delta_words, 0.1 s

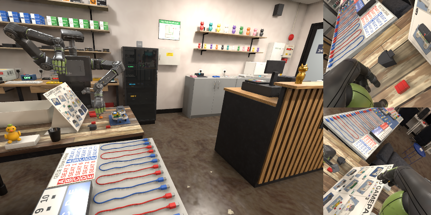R -711 138 1131, 0 100 0, 41 0 -91, 96, tips 15 -12 123, 21 106 124, 4 106 125, -13 107 122, -28 104 102. L -457 446 1053, 1 100 1, -35 0 94, 14, tips 15 -26 124, 16 -68 125, 6 -43 74, -10 -40 66, -21 -39 59. Base. Camera 1244, 1 32 95, 100 -4 0

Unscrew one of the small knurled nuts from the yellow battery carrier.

R right 1 up 1 L right 44 up 13 away 20 cw 5 close 3t500498500i500502500m500500501r500500500l500500499
